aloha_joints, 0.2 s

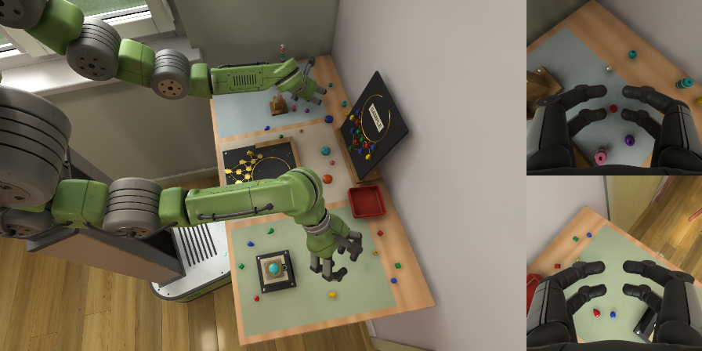R joints 19 -37 85 49 129 86 -66, 477 -442 115, 24 -52 -82, -91 -42 0, 22, tips 18 -19 131, 18 19 130, -18 19 130, -18 -19 130. L joints -17 23 20 44 130 74 -55, 693 120 27, 51 30 -81, 50 -87 0, 18, tips 18 17 130, 18 -17 131, -18 -18 131, -18 18 131. Torso joints 758. Base. Camera 314 -494 804, 11 44 -89, 91 -40 -8
[-0.304, 0.393, 0.342, 0.768, 2.267, 1.296, -0.963, 0.15, 0.018, 0.017, 0.130, 0.018, -0.017, 0.131, -0.018, -0.018, 0.131, -0.018, 0.018, 0.131, 0.327, -0.654, 1.481, 0.858, 2.253, 1.503, -1.157, 0.17, 0.018, -0.019, 0.131, 0.018, 0.019, 0.130, -0.018, 0.019, 0.130, -0.018, -0.019, 0.130, 0.758, 0.000, 0.000, 0.000]

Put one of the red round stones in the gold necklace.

[-0.305, 0.412, 0.309, 0.744, 2.272, 1.254, -0.928, 0.12, 0.018, 0.015, 0.130, 0.018, -0.014, 0.131, -0.018, -0.015, 0.131, -0.018, 0.015, 0.131, 0.327, -0.654, 1.481, 0.859, 2.253, 1.503, -1.157, 0.17, 0.018, -0.019, 0.131, 0.018, 0.019, 0.131, -0.018, 0.019, 0.131, -0.018, -0.019, 0.131, 0.758, 0.000, 0.000, 0.001]
